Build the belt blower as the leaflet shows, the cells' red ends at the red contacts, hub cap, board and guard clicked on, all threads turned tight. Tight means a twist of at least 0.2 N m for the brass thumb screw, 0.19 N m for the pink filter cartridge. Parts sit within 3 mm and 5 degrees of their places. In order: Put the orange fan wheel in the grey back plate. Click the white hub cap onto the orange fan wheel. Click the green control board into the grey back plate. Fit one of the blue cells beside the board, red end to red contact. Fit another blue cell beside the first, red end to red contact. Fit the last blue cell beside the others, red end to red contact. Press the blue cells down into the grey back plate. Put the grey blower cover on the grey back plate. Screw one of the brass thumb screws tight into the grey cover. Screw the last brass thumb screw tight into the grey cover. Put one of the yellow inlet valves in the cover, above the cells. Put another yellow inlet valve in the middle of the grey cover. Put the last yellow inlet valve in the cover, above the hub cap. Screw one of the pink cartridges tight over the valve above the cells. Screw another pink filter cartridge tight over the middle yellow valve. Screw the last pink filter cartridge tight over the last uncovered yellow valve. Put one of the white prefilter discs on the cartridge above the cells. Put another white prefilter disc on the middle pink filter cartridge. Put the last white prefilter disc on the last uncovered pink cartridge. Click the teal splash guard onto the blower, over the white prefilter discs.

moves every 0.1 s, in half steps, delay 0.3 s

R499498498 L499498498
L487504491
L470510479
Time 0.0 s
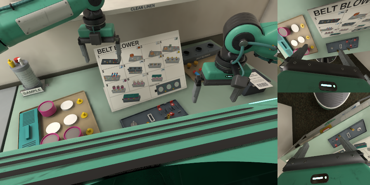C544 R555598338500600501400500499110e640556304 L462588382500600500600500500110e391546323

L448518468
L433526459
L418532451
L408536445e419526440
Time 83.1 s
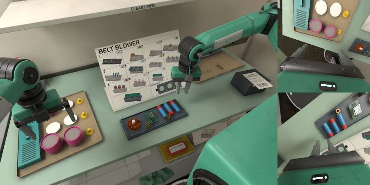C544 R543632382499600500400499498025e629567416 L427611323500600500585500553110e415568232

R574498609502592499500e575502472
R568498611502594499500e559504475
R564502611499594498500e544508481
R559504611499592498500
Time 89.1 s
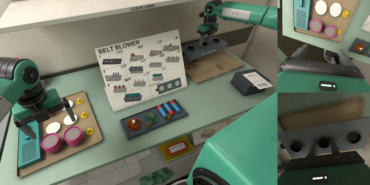C544 R596631485500600501590500543039e656570410 L427611323500600500585500553110e415568232

R542490390
R536478393
R528458399498502501500
R511446401
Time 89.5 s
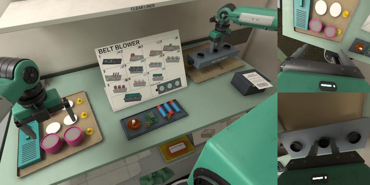C544 R606630461500600501590500543039e676572399 L427611323500600500585500553110e415568232

R490450398
R469466397e510494488
R452482399e496490502
R439492403e483484515
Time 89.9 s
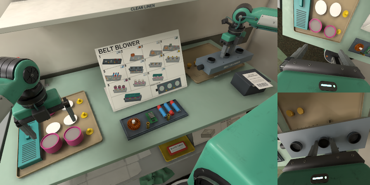C544 R612623440499600500591501543039e689574388 L427611323500600500585500553110e415568232

R430498407
R423500415
R415502419500502500500
R411504423
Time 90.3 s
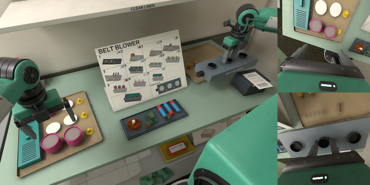C544 R603619419499600500591500542039e690573387 L427611323500600500585500553110e415568233

R407506430
R404506431e405468560
R404506431e394466557
R406506432e387470551
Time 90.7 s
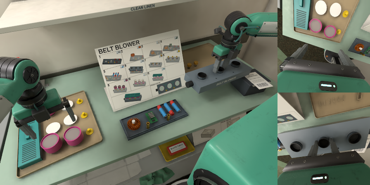C544 R587620403500600501591500541039e679568397 L427611323500600500585500553110e415568233

R406506431e375476546
R405504433e374476538
R405506433498500501500e367484530
R406506432e368486521
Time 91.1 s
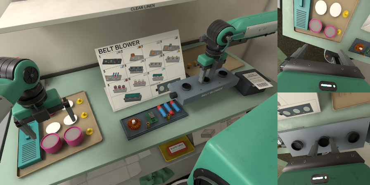C544 R567622389500600501591500541039e657562408 L427611323500600500585500553110e415568232

R406506431e363490512
R407504434e369490502
R409506433e372492494
R414508438
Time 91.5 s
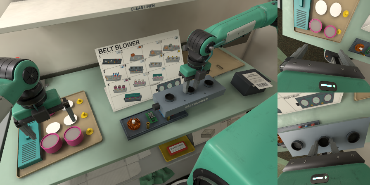C544 R550623377500600500591500541039e630557414 L427611323500600500585500553110e415568232

R422508445
R433514455
R447522464
R466520477
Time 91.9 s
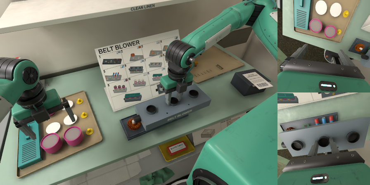C544 R528625362500600500591500541039e603555413 L427611323500600500585500553110e415568232

R486510489
hold
hold
hold
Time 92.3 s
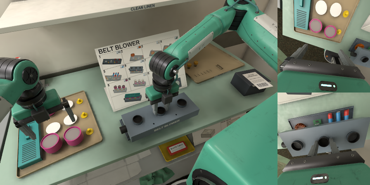C544 R516629354500600500591500541039e588558410 L427611323500600500585500553110e415568232

hold
hold
R504496500
hold
R504498500
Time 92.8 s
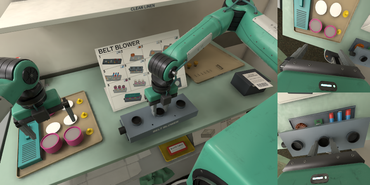C544 R516630354500600500591500541039e587558410 L427611323500600500585500553110e415568232

hold
hold
hold
hold
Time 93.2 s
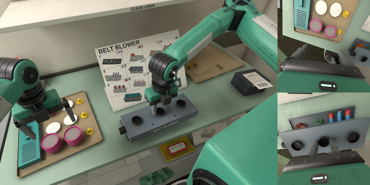C544 R516630354500600500591500541039e587558410 L427611323500600500585500553110e415568232

hold
R495496513
R490496529
R485498543
R484502544
R489516532
R495530516
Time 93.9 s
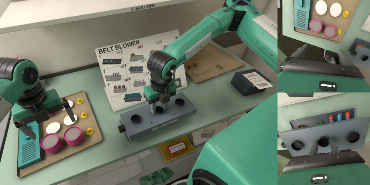C544 R515630357500600500591500542039e588558410 L427611323500600500585500553110e415568232

R500532504
R503524501
R504512498
hold
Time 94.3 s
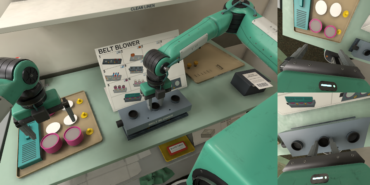C544 R512633364500600500591500541039e589562411 L427611323500600500585500553110e415568232

hold
hold
R502500499
R502506499
R502508499
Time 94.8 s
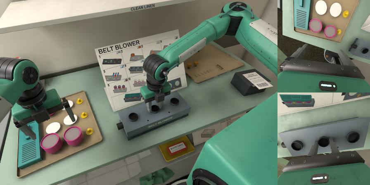C544 R512637364500600500591500541039e589564412 L427611323500600500585500553110e415568232

R502506499
R502506499
R504506498
R504504500
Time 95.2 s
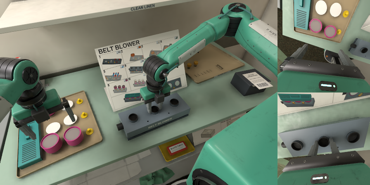C544 R511639364500600500591500541039e588565412 L427611323500600500585500553110e415568232

hold
hold
R503500501500500500517
Re496492497
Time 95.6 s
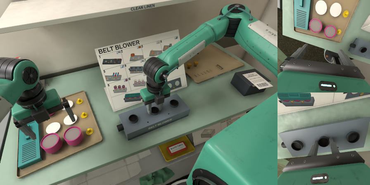C544 R512640364500600500591500542039e588565412 L427611323500600500585500553110e415568232

hold
hold
hold
hold
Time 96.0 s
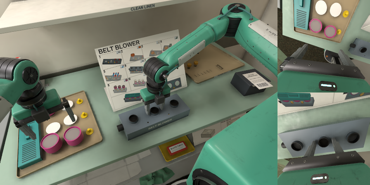C544 R512640364500600500591500542056e588565412 L427611323500600500585500553110e415568232

R502476499
R502452499
R504426498
R507408496500502500500
R520388495500510500500
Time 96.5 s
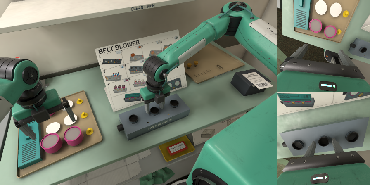C544 R511637364500600500591500542056e588563411 L427611323500600500585500553110e415568232

R539380494500518500500
R567390505500526500500
R592406524500532500500
R607436550500536500500
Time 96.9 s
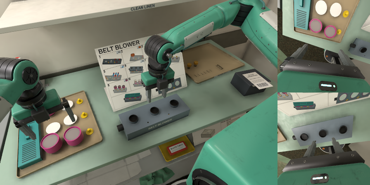C544 R513620363500600500592500539056e592554410 L427611323500600500585500553110e415568232

R611462570499540498500
R608484587499544498500e638508499
R601500597499546498500
R594514601500548500500
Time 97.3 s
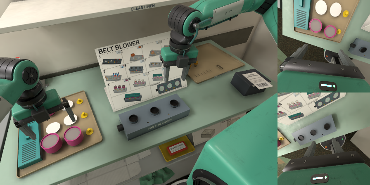C544 R532600370499600501599501515056e612544411 L427611323500600500585500553110e415568232

R590526605502550499500
R583538606501550497500
R579550606499550498500e581542483
R574560604502550499500e572542483
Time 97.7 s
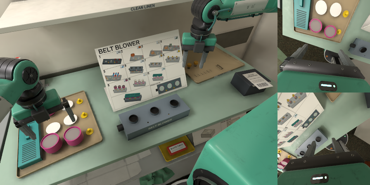C544 R552601390499600500598501481056e640548410 L427611323500600500585500553110e415568232

R568566602502548499500e559542484
R557572606502548499500e536540491
R547576608502546499500e519536497
R530576610502540499500e495526507
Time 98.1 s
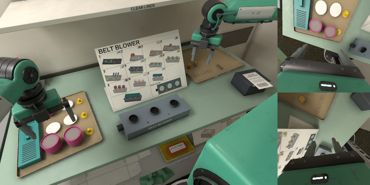C544 R568611412499600500585501448056e659557406 L427611323500600500585500553110e415568232

R515572613502538499500
R495562612502532499500
R479554602502528499500
R467544583503520501500
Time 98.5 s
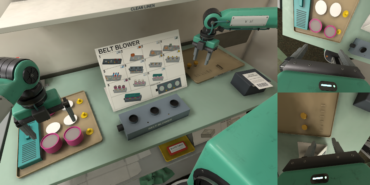C544 R576627435500600499565500424056e664565405 L427611323500600500585500553110e415568232

R465532560503514501500
R477516531
R489504510
hold
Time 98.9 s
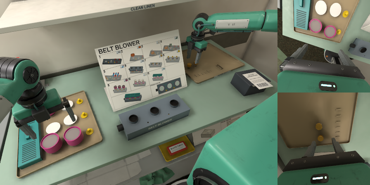C544 R572637453500600499551499414056e654569411 L427611324500600500585500553110e415568232

hold
hold
hold
R499500498
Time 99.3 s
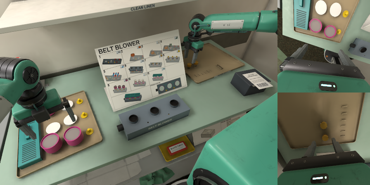C544 R569639457500600500548500412056e650570412 L427611323500600500585500553110e415568232

hold
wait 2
R501498497500502500488
hold
R501498497500500500500
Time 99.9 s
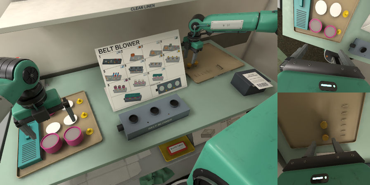C544 R569639457500600500549500413056e649570412 L427611323500600500585500553110e415568232

hold
hold
hold
hold
hold
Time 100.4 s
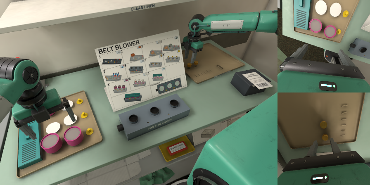C544 R569639457500600500548500412044e649570412 L427611323500600500585500553110e415568232

R502498499
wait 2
R507508496
R510520493
R510528493
R506528495
R504526496
R503520496
R502510499
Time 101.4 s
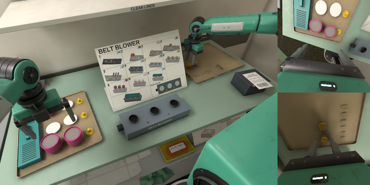C544 R570642456500600500548500412044e650571412 L427611323500600500585500553110e415568232

hold
hold
hold
R502498499500500500460
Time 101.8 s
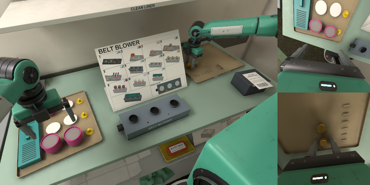C544 R571647456500600500548500412044e651573412 L427611323500600500585500553110e415568232

R502498499500500500460
R499498498500500500466
hold
R501486497
R501468497e497482499
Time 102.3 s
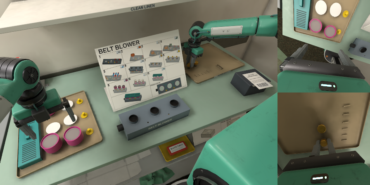C544 R571647456500600500548500412023e651573412 L427611323500600500585500553110e415568232

R510452484500488500500
R527448460500468500500
R539446434500444500500
R535444418500424500500
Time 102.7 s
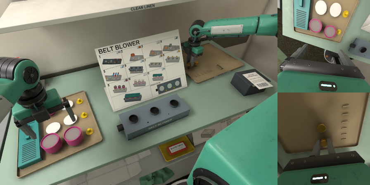C544 R571645456500600500548500412023e651571412 L427611323500600500585500553110e415568232

R524442412498410501500
R510442417497404499500
R494444425499404498500e513484491
R482446433500404500500e496474497
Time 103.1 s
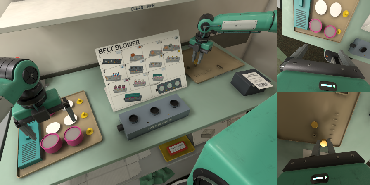C544 R576635446500600501571501430023e662568407 L427611323500600500585500553110e415568232

R474446439498404501500
R471448445497406499500
R466450450498406501500
R463456451500406500500
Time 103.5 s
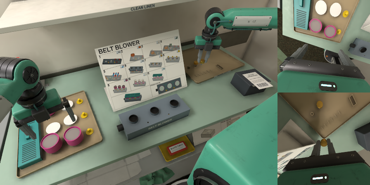C544 R577624430500600501600500491023e666565404 L427611323500600500585500553110e415568232

R459460453500404500500e462480514
R458464451498404501500e458478514
R456468452498404501500
R458474451498406501500
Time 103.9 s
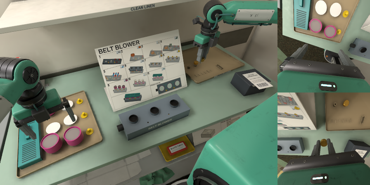C544 R570612418500600500578500563023e661562406 L427611323500600500585500553110e415568232

R460482451500406500500
R459488449501406502500e453492514
R459494444499406503500e451494513
R461500443498406501500e451496513
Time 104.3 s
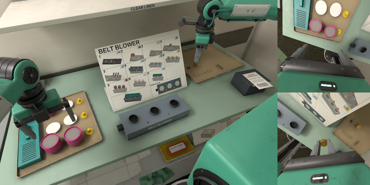C544 R560606408500600500519500598023e652558409 L427611323500600500585500553110e415568232

R465506443498406501500
R465510443498406501500
R468516444500406500500
R470520443500406500500e445512511
